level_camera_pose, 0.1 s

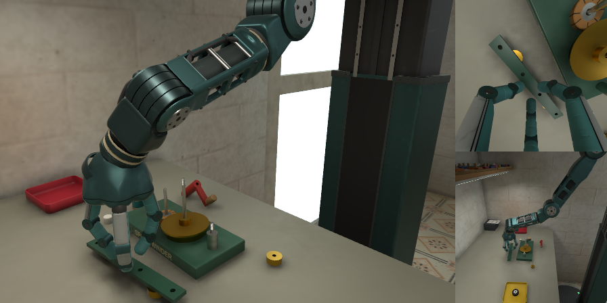R -151 298 434, 0 100 0, 97 0 -26, 28, tips 0 -22 152, 19 11 152, -20 11 153. Base. Camera 340, 0 31 95, 100 0 0
R462574359500600500597500474028t500500500i500500500m500500500 B500500500

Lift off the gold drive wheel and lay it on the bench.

R463571359500600500597500474029t500499500i501501501m499501500
